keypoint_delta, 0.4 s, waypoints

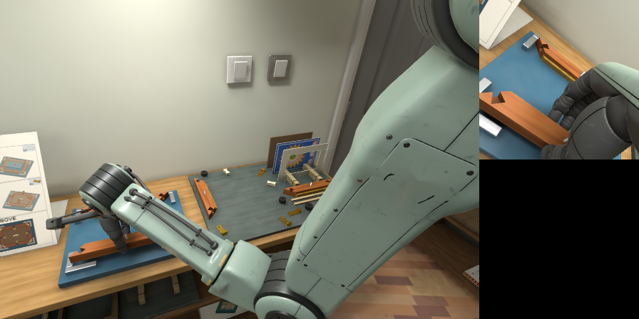R -266 524 457, 3 100 -4, -37 4 93, 30, tips 20 31 149, 31 80 150, 9 80 150, -14 52 68. Base. Camera 588, 3 52 85, 100 -5 0

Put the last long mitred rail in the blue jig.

R501503501494500512504499486t503531490i498485496m499483494r500500500 B500500500
